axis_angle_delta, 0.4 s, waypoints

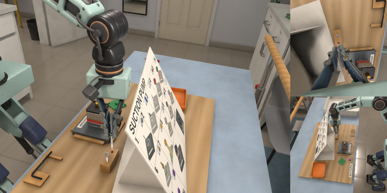R 577 -124 132, 0 1 -100, -99 -16 0, 8. Base. Camera 778 -587 569, -20 82 -54, 96 27 6

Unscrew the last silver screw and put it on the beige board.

position: -0.1 0.0 -1.3; rotation: 0.51 0.13 0.85 0.2; gripper: 0.0
